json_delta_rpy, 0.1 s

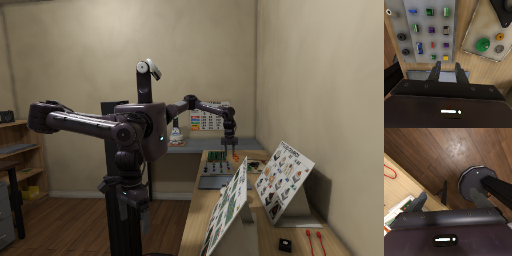R 160 -467 144, 0 1 -100, -84 55 0, 110. L 463 406 126, 0 0 -100, 100 -1 0, 35. Base. Camera 459 -1103 545, -16 98 -15, 99 16 -3

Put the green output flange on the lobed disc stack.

{"right": {"position": {"x": 0.7, "y": 0.9, "z": 0.3}}, "left": {"position": {"x": 0.6, "y": 0.8, "z": -0.7}}, "base": {"forward": 14.9, "left": 21.3, "turn_left": -1.5}}
